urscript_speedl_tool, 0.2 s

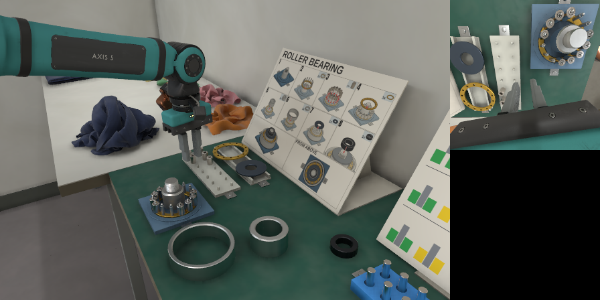R -108 406 789, 0 100 0, -77 0 -63, 23. Camera 486, -3 45 89, 100 6 0

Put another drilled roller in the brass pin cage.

speedl(in_tool([-0.069, -0.163, 0.045, 0.00, 0.00, 0.00]), a=5)
rq_move(202)
